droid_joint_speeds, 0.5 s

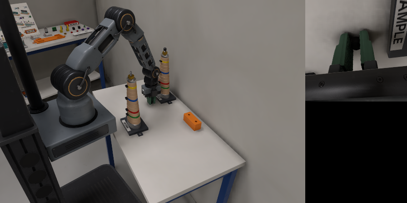R joints -7 48 107 0 25 109, 490 53 15, 0 0 -100, 98 -21 0, 15. Torso joints 476. Base. Camera -155 -781 723, 51 65 -56, 79 -62 0

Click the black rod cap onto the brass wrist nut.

[0.02, -0.30, 0.15, 0.00, 0.15, -0.01, 1.00, 0.000, 0.000, 0.000, 0.000]
